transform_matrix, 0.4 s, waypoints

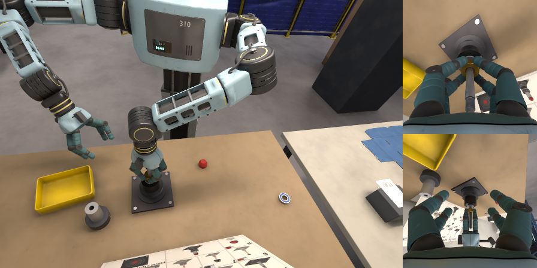R 436 -179 1010, 14 53 -83, -96 26 0, 70, tips 19 -44 131, 19 43 131, -19 43 131, -19 -43 131. L 483 1 970, 0 0 -100, 22 98 0, 7, tips 19 12 129, 19 -11 129, -19 -13 130, -19 13 130. Base. Camera 814 144 1544, -69 0 -73, -12 99 11
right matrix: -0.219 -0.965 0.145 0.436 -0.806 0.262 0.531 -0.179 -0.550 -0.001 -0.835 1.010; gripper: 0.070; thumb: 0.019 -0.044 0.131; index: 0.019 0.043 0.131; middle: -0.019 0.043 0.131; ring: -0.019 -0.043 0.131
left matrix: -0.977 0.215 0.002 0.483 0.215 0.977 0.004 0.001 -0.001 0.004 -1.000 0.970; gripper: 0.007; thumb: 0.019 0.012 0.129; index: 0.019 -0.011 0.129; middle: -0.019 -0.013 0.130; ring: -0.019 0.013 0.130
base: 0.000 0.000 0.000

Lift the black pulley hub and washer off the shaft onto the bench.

right matrix: -0.218 -0.965 0.145 0.456 -0.806 0.262 0.530 -0.104 -0.550 -0.001 -0.835 0.981; gripper: 0.071; thumb: 0.019 -0.043 0.131; middle: -0.019 0.044 0.131
left matrix: -0.974 0.228 0.002 0.483 0.228 0.974 0.004 0.002 -0.001 0.004 -1.000 1.036; gripper: 0.000; thumb: 0.018 0.007 0.128; index: 0.019 -0.001 0.125; middle: -0.019 -0.002 0.125; ring: -0.019 0.000 0.125
